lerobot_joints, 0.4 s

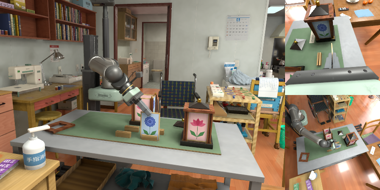R joints 86 81 70 41 -30 57 -62, 473 -665 131, 71 0 -70, 0 -100 0, 2. Torso joints 446. Base. Camera 660 -1552 395, -23 95 -20, 97 24 2
{"j1.pos": 86.3, "j2.pos": 81.1, "j3.pos": 69.9, "j4.pos": 41.0, "j5.pos": -29.8, "j6.pos": 56.7, "j7.pos": -61.9, "grip.pos": 2, "t1.pos": 446.5, "forward.pos": 0.0, "left.pos": 0.0, "turn_left.pos": 0.0}

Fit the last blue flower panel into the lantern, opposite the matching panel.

{"j1.pos": 87.0, "j2.pos": 77.4, "j3.pos": 69.7, "j4.pos": 42.7, "j5.pos": -28.9, "j6.pos": 57.3, "j7.pos": -58.9, "grip.pos": 0, "t1.pos": 446.5, "forward.pos": 0.1, "left.pos": 0.0, "turn_left.pos": 0.0}
